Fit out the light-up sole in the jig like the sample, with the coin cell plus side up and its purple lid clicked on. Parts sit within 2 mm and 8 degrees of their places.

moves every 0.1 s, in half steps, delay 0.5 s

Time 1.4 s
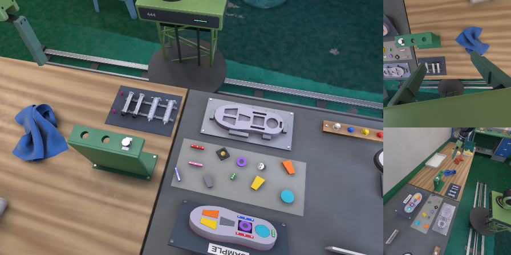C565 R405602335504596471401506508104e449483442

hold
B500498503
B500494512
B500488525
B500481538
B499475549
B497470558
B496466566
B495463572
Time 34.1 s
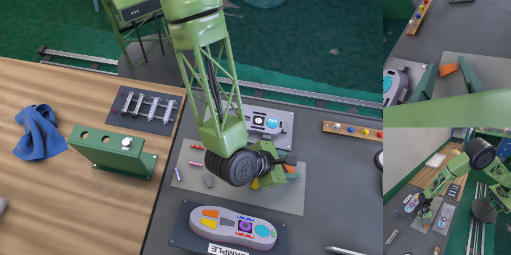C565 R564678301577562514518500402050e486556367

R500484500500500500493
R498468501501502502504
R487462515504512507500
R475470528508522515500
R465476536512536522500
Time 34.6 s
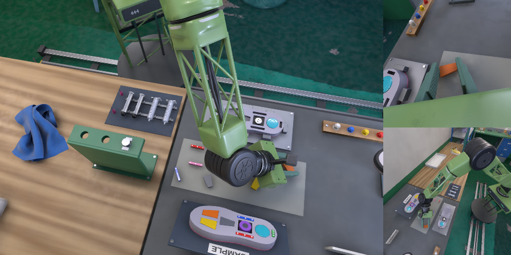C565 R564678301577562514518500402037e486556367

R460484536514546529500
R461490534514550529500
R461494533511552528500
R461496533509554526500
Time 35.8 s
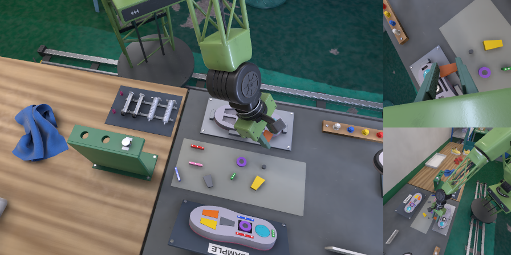C565 R547668316546586477442510419037e486523396

R465502527482546503500
R464502529479548502500
R464500531475548499500
R459500534471550498500
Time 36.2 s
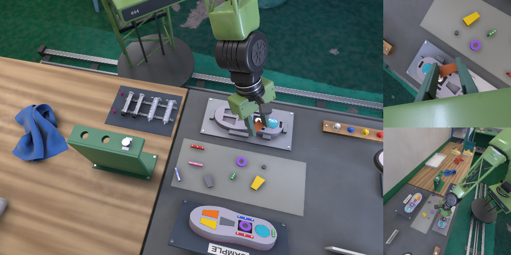C565 R539667322526588459415501447037e490517406

R459504534470548497500
R463506533468540495500
R472510525474530495500
R480512519482520497500
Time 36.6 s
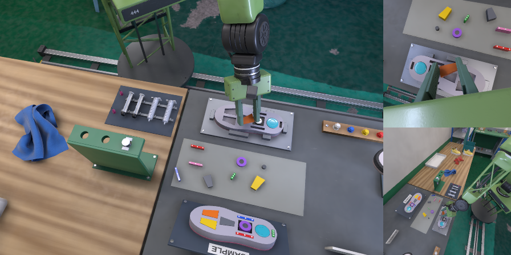C565 R532667328507582443402494479037e495515412

R489512509492510500500
hold
hold
R500502500500500500500
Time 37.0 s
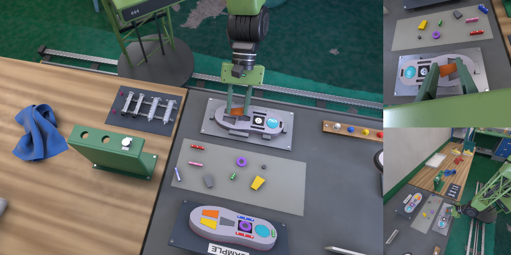C565 R524667336488568428401497514037e504517415

hold
hold
hold
hold
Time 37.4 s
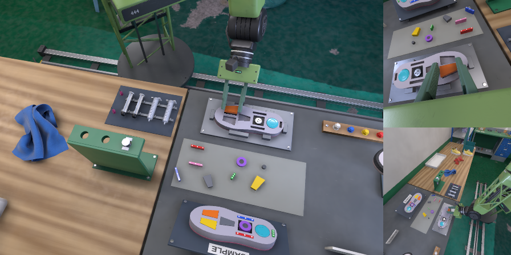C565 R521669338482562424403500523037e509520414

hold
R500502500
R502506501
R502508501
R500508500
R500506500
R500506500
R500504500
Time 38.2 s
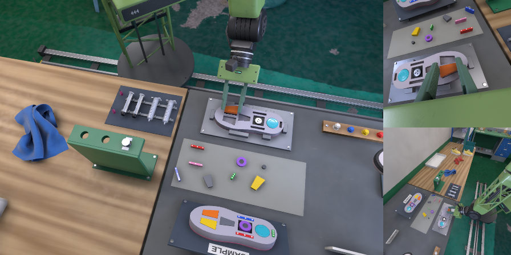C565 R521669338482562424403500523037e509520414

hold
R500500500
hold
hold
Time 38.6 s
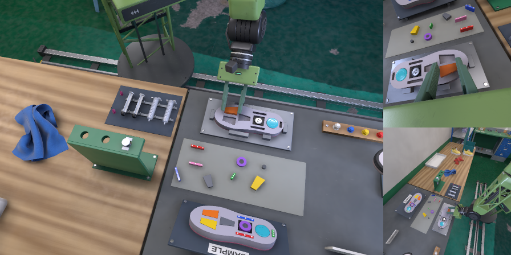C565 R521671338482562424403500523037e510521413

R500500500498500501510
R500500500498500501506
R500500500500500500500
hold
R500500500
hold
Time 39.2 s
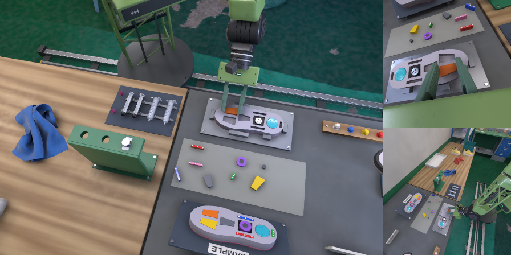C565 R521672338482562424403500523037e510522413

hold
hold
R500496500
R500488500
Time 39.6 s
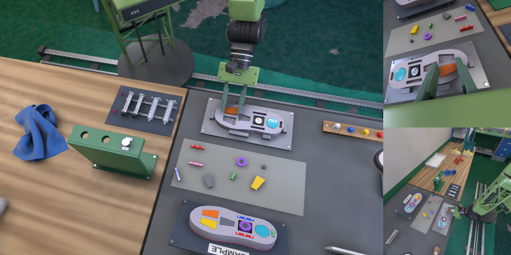C565 R521672338482561423403500523039e511522413

R492480491500504500500
R472482467500514500500
R450488442498524499508
R434494427498536501500
R426494424497544503500
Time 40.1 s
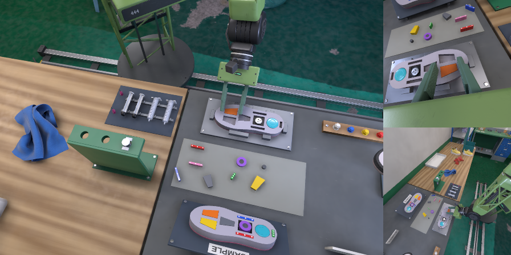C565 R521671338482561423403500523043e510522413

R428496425497548503500
R429498427496550501500
R431500430495550503500
R432502432497550503500
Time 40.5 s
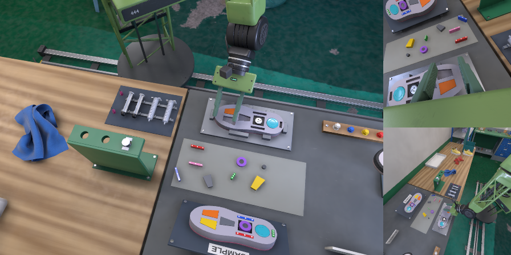C565 R513668330472561426407500536051e506521411

R434504435497550503500
R437506436497550503500
R444510442497546503500
R453514453499536504500
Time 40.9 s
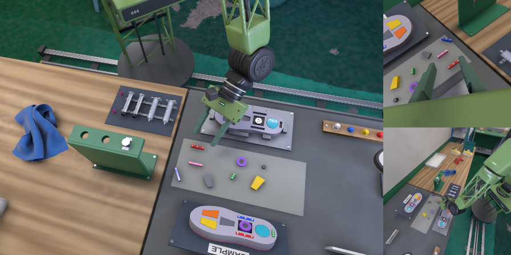C565 R498667314446559439425500566051e502527400

R471512471499522504500
R486508485499510502500
hold
R498502499
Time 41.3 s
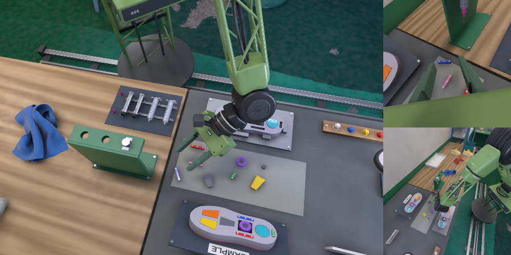C565 R483668300427557463455500589051e498538387

hold
hold
hold
R502512501498502499500
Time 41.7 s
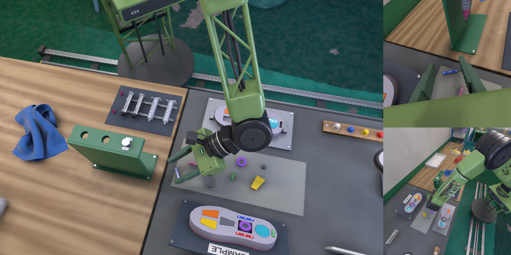C565 R478670295421555474468500595051e495546378

R502524501
R502528499500502500500
R500522500
R500518500
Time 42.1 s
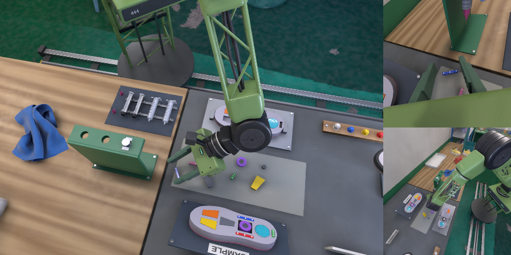C565 R478671295421555474468500595051e495546378

R500510500
R500504500
R500502500500500500482
hold
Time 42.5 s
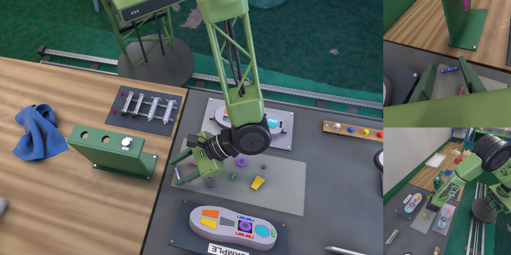C565 R478676295421555474469500595051e497550375

hold
hold
hold
hold
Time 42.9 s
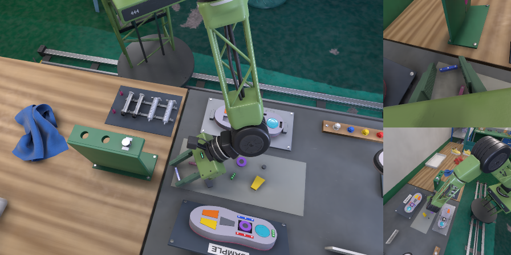C565 R478677295421555474469500595051e497551375

R500482500500500500490
R503468503
R525464520500492500500
R550472535500484500500
R571476550500476500500
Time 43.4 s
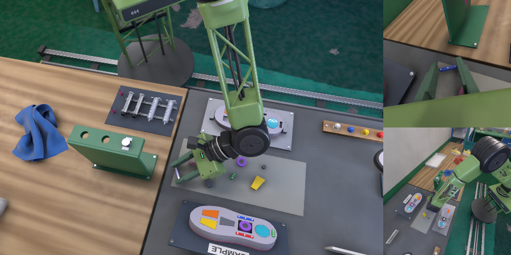C565 R478677295421555474469500595039e497551375

R578482554500468500500
R584488556500464500500
R586488556500460500500
R586492556500458500500
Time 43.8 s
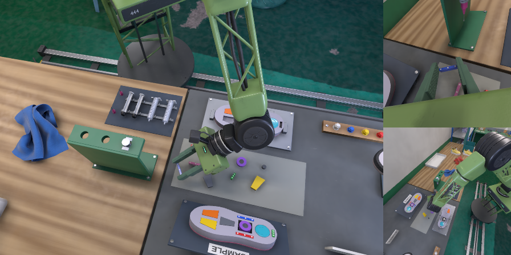C565 R482672297422555471466500594039e497547378

R586494556500458500500
R588498557502458501500
R590500557502456501500
R589502559501454498500
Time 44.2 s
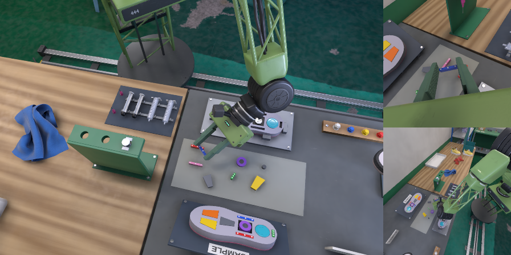C565 R499668308431555453444500583039e506538391

R587502559501456498500
R582504555500458500500
R573510548500464500500
R551510533501476498500
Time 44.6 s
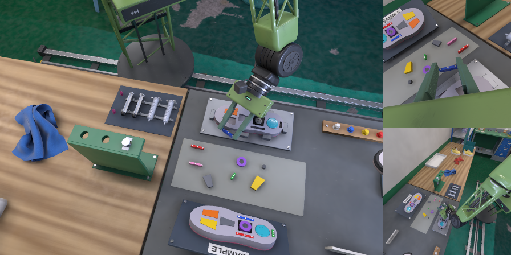C565 R518666321449555434421500561039e514531404

R528506519501486498500
R510506507502492501500
R505504504
R502500501500500500500
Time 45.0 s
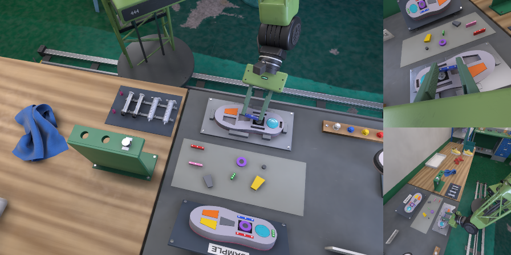C565 R538668334475555420405500530039e522527417

hold
R501500498
hold
hold
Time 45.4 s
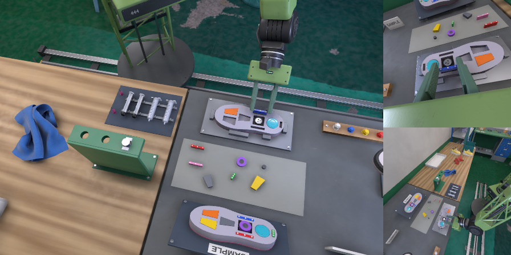C565 R542669336481555419403500523039e523527418

hold
hold
R500502500
R500504500
R500506500
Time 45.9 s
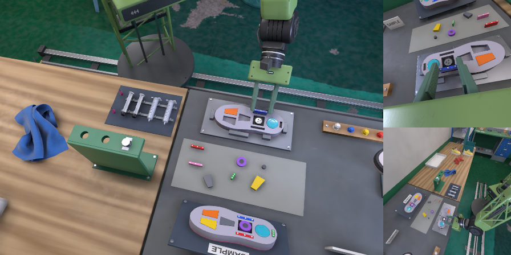C565 R542669336480555419403500523039e523527418

R500508500
R500508500
R500508500
R500506500
R500504500
hold
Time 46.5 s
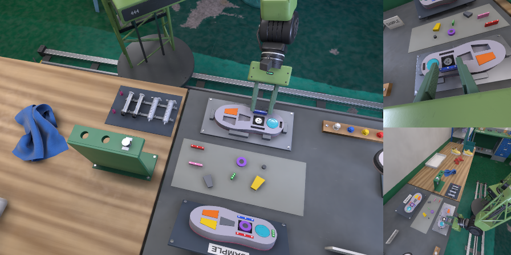C565 R542670336480555419403500523039e523527418

hold
R500500500500500500510
R500500500500500500506
hold
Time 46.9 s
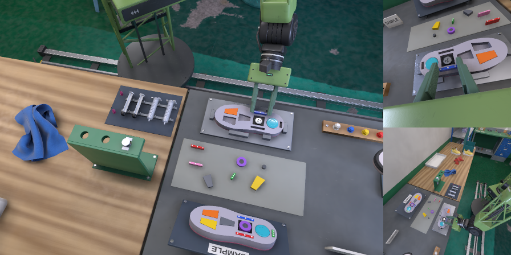C565 R542671336480555419403500523039e524528417

hold
R500494500
R500484500
R487480486500506500500
R465484456500516500500
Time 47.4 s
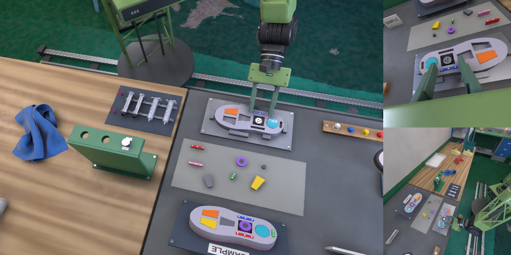C565 R542671336480555419403500523049e524529417

R445490432500528500500
R431494422500540500500
R428496419500548500500
R428500419500550500500
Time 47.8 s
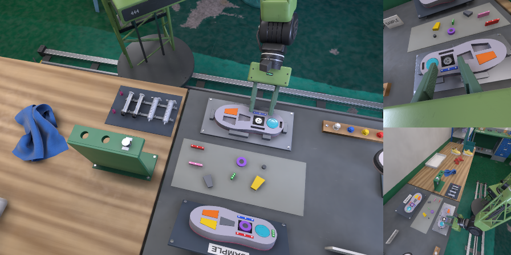C565 R542670336480555419403500523045e523527418

R429500423500552500500
R430502426499552502500
R431504428499552502500
R435506431498552499500
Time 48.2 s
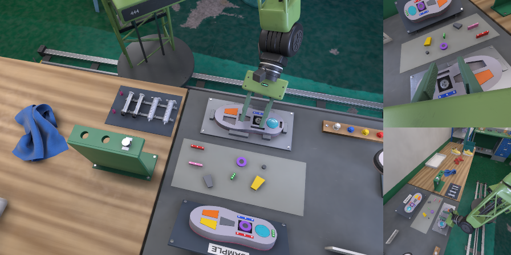C565 R532667324465555424409500542045e518529411

R440510435498550499500
R444514440500546500500
R459516455499534502500
R476512474499518502500
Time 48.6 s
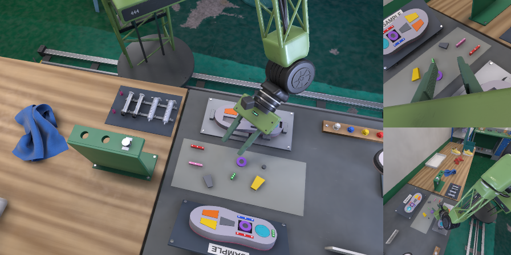C565 R516667307439556443432500573045e514538397

R491506489
R497502495498502499500
R500502500
hold
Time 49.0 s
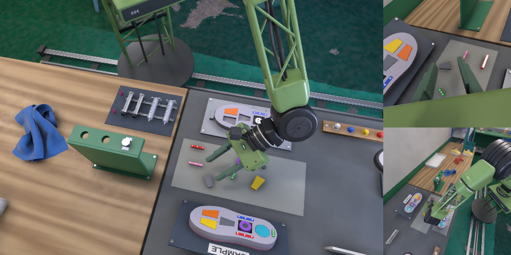C565 R503669293423556470463500593045e509551381

R500500500
hold
hold
hold
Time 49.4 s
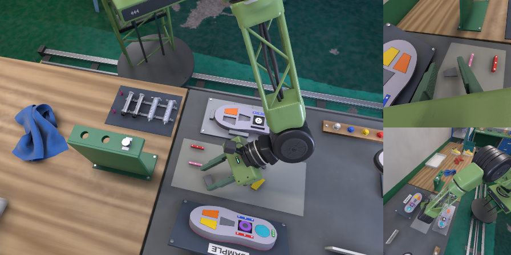C565 R499671289420555476472500596045e508556377

R500514500502500501500
R501526498502502501500
R501530498
R500522500
R500514500
R500510500
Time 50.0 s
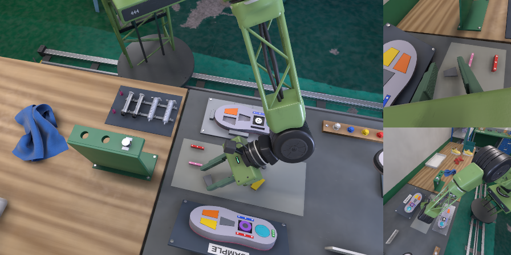C565 R499671290420555476472500596045e508557377

hold
R500502500
R500500500500500500482
hold
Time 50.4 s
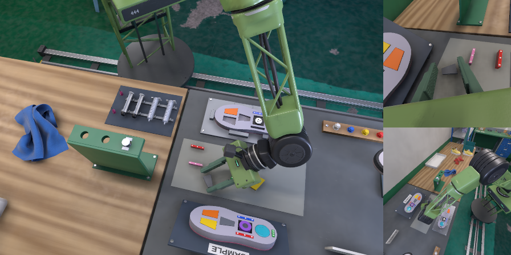C565 R499676289420555477473500596045e509560375

R500500500
hold
hold
hold
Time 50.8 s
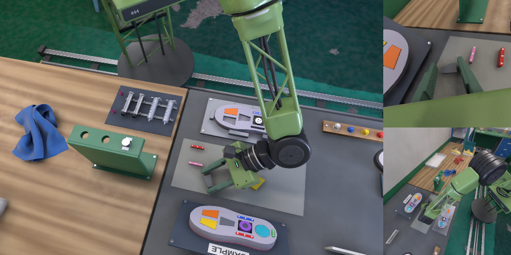C565 R499678289420555477472500596045e509561374

R500502500500500500492
hold
hold
R500484500
R503468505500498500500
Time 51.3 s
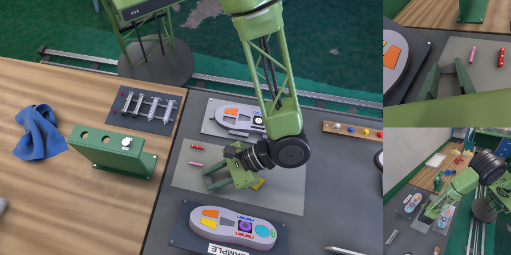C565 R499678289420555477473500596033e509561374

R516460525500490500500
R532466549500478500500
R542472564500464500500
R546480570500454500500
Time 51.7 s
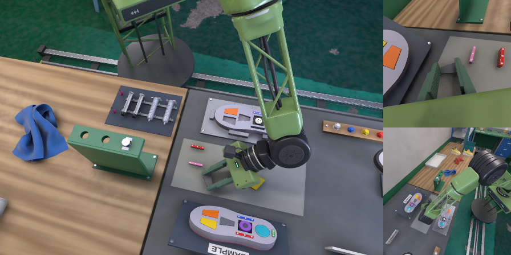C565 R499678289420555477473500596033e509561374

R549486568500450500500
R549492566500450500500
R548494566502450501500
R548498566502450499500
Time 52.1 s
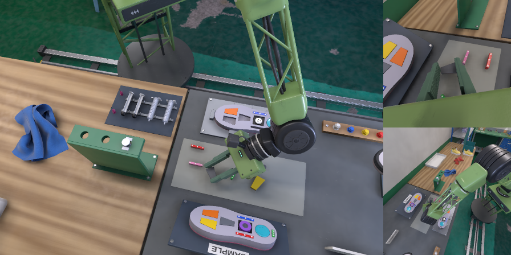C565 R503671294422555471465500594033e510552381

R548500564501450498500
R548502564500450500500
R547506561502454501500
R539506553502460499500
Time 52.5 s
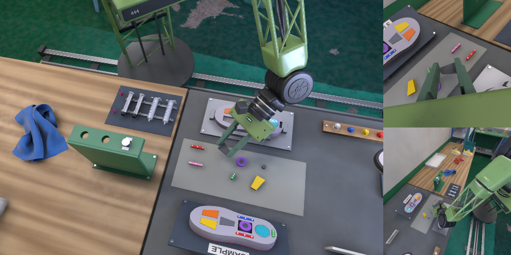C565 R513667309437555445434500575033e514538397

R529508537501472498500
R517508522500484500500
R507506510500492500500
R503504503
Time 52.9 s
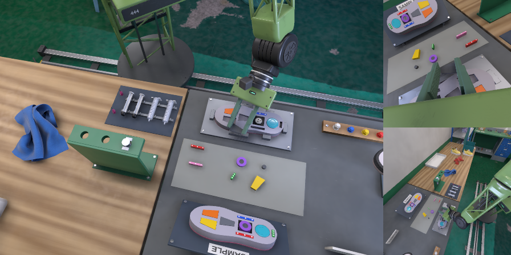C565 R524667323462555426411500545033e515528408

hold
hold
hold
hold
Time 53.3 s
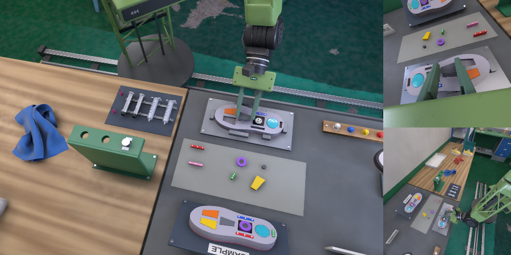C565 R530669332479555419403500525033e516525413

hold
hold
hold
R498502499
R498504501
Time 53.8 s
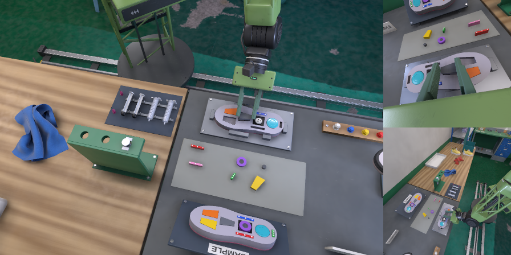C565 R531669332480555419403500524033e516526413

R498506501
R500508500
R500508500
R500506500
R500504500
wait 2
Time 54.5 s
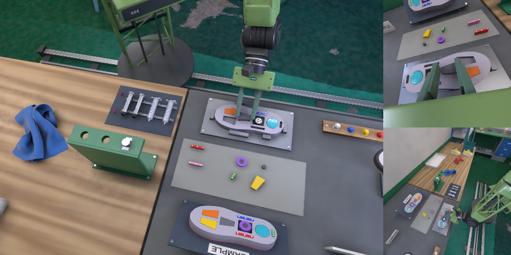C565 R530670332480555419403500523033e516526413

hold
R500500500500500500510
R500500500500500500506
hold
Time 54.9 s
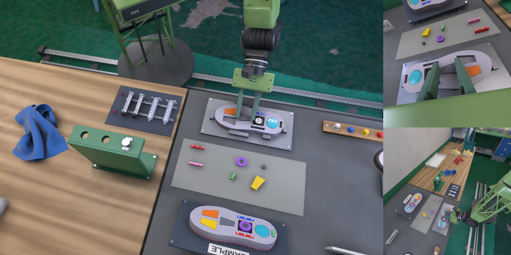C565 R530672332480555419403500524033e517527412

hold
R500494500
R500484500
R496480486500502500500
R489484459500506500500
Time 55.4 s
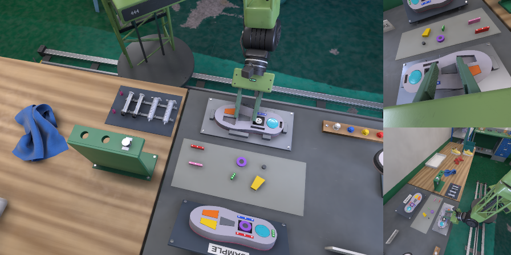C565 R531671332480555419403500523043e517527412

R482490434500512500492
R477494422500518500500
R476496418500522500500
R476500416502524501500
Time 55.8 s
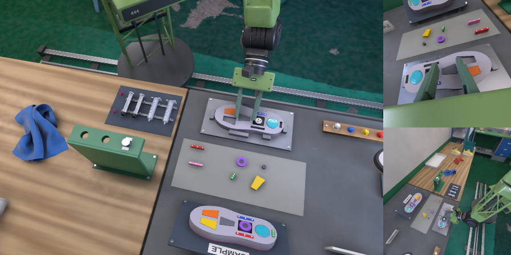C565 R530670332480555419403500524039e516526413

R476502418502524501500
R476504418500524500500
R476508424500524500500
R478512431501522498500
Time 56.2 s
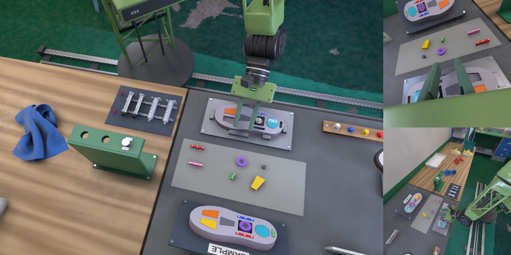C565 R527667320474556421405500532031e513527408

R484514447499516498500
R490514464498510499500
R497512482
R500508494
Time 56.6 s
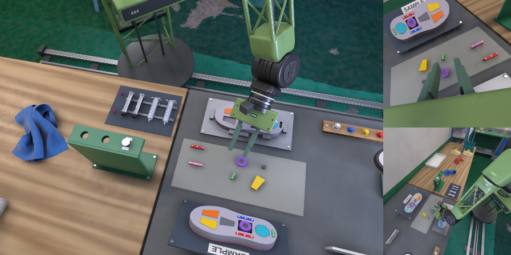C565 R521668302460556428413499548031e511534398

R501502498500500500500
hold
hold
hold
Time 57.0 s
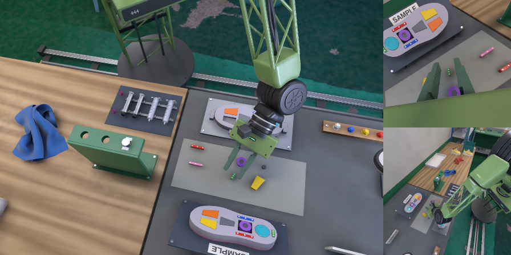C565 R517671290451557434420500560031e510543389

hold
hold
hold
hold
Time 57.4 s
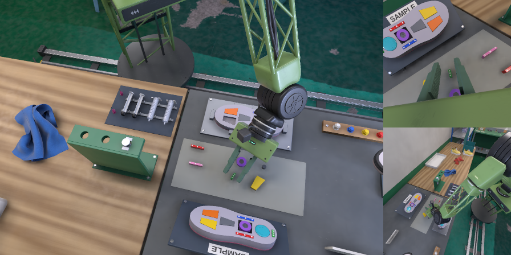C565 R517672290451557434420500560031e510543389

R500512500500496500486
R502524499500494500500
R501528498500496500500
R500524500
R500516500
R500510500
hold
R500502500
